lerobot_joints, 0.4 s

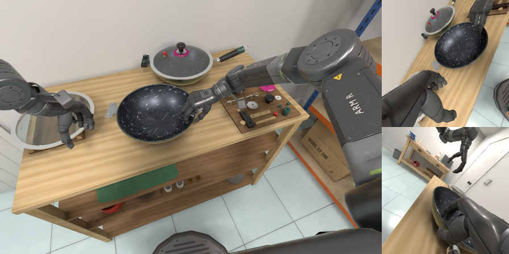R joints 93 21 -145 58 21 57 58, 520 -96 85, -2 34 -94, -7 94 34, 26, tips 15 26 124, 24 67 125, 6 67 125, -10 40 66, -22 39 60. L joints 68 59 -65 115 71 -82 33, 422 240 201, -25 9 -96, -91 33 26, 67, tips 15 -6 124, 21 -88 126, 4 -87 125, -12 -88 122, -27 -87 110. Torso joints 386. Base. Head -10 52. Camera 67 -12 631, 60 -11 -79, -17 -98 0
{"right_j1.pos": 92.6, "right_j2.pos": 21.2, "right_j3.pos": -144.6, "right_j4.pos": 58.4, "right_j5.pos": 20.9, "right_j6.pos": 56.9, "right_j7.pos": 58.4, "right_grip.pos": 27, "right_thumb_x.pos": 15.1, "right_thumb_y.pos": 26.3, "right_thumb_z.pos": 124.1, "right_index_x.pos": 23.7, "right_index_y.pos": 67.4, "right_index_z.pos": 125.1, "right_middle_x.pos": 6.2, "right_middle_y.pos": 67.4, "right_middle_z.pos": 125.0, "right_ring_x.pos": -9.6, "right_ring_y.pos": 40.1, "right_ring_z.pos": 66.0, "right_little_x.pos": -21.5, "right_little_y.pos": 39.3, "right_little_z.pos": 59.5, "left_j1.pos": 68.4, "left_j2.pos": 59.5, "left_j3.pos": -65.0, "left_j4.pos": 115.3, "left_j5.pos": 71.0, "left_j6.pos": -81.6, "left_j7.pos": 32.6, "left_grip.pos": 69, "left_thumb_x.pos": 14.5, "left_thumb_y.pos": -5.9, "left_thumb_z.pos": 124.4, "left_index_x.pos": 21.2, "left_index_y.pos": -87.8, "left_index_z.pos": 125.6, "left_middle_x.pos": 4.1, "left_middle_y.pos": -87.3, "left_middle_z.pos": 125.2, "left_ring_x.pos": -12.1, "left_ring_y.pos": -87.5, "left_ring_z.pos": 122.0, "left_little_x.pos": -27.0, "left_little_y.pos": -86.9, "left_little_z.pos": 109.8, "t1.pos": 385.7, "forward.pos": 0.0, "left.pos": 0.0, "turn_left.pos": 0.0, "pan.pos": -9.9, "tilt.pos": 52.1}

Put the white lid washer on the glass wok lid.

{"right_j1.pos": 95.6, "right_j2.pos": 24.3, "right_j3.pos": -141.9, "right_j4.pos": 61.4, "right_j5.pos": 16.2, "right_j6.pos": 57.0, "right_j7.pos": 62.0, "right_grip.pos": 27, "right_thumb_x.pos": 15.8, "right_thumb_y.pos": 25.9, "right_thumb_z.pos": 123.8, "right_index_x.pos": 23.7, "right_index_y.pos": 67.7, "right_index_z.pos": 125.1, "right_middle_x.pos": 6.2, "right_middle_y.pos": 66.8, "right_middle_z.pos": 124.8, "right_ring_x.pos": -9.6, "right_ring_y.pos": 40.1, "right_ring_z.pos": 66.1, "right_little_x.pos": -21.5, "right_little_y.pos": 38.8, "right_little_z.pos": 59.8, "left_j1.pos": 68.5, "left_j2.pos": 59.5, "left_j3.pos": -64.9, "left_j4.pos": 115.4, "left_j5.pos": 71.1, "left_j6.pos": -81.7, "left_j7.pos": 32.7, "left_grip.pos": 69, "left_thumb_x.pos": 14.7, "left_thumb_y.pos": -6.4, "left_thumb_z.pos": 124.4, "left_index_x.pos": 21.1, "left_index_y.pos": -88.4, "left_index_z.pos": 125.5, "left_middle_x.pos": 4.2, "left_middle_y.pos": -87.8, "left_middle_z.pos": 125.2, "left_ring_x.pos": -12.1, "left_ring_y.pos": -87.5, "left_ring_z.pos": 122.0, "left_little_x.pos": -27.6, "left_little_y.pos": -90.2, "left_little_z.pos": 108.3, "t1.pos": 384.8, "forward.pos": 0.0, "left.pos": 0.1, "turn_left.pos": 0.0, "pan.pos": -10.0, "tilt.pos": 52.1}
